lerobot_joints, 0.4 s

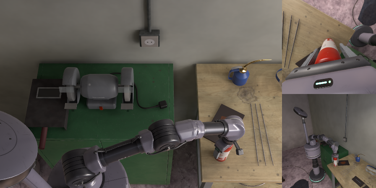R joints 87 70 50 -20 72 -132, 64 -627 94, 0 0 -100, -42 91 0, 84. Torso joints 289. Camera -443 -192 1763, 47 -7 -88, -22 -98 -4
{"j1.pos": 86.9, "j2.pos": 69.5, "j3.pos": 49.6, "j4.pos": -20.0, "j5.pos": 71.8, "j6.pos": -131.7, "grip.pos": 77, "t1.pos": 289.4}

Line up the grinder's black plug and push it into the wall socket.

{"j1.pos": 86.8, "j2.pos": 64.7, "j3.pos": 50.0, "j4.pos": -21.9, "j5.pos": 77.3, "j6.pos": -133.6, "grip.pos": 77, "t1.pos": 289.4}
